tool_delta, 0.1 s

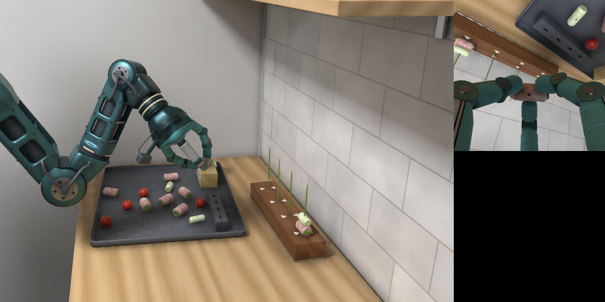R -55 394 993, 53 79 30, -35 -11 93, 20, tips 0 -17 150, 14 8 150, -19 11 152. Base. Camera 587, 0 35 94, 100 -1 0

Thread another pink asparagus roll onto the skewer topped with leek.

R482488498487470526486t500501500i498499499m507496497 B500500500
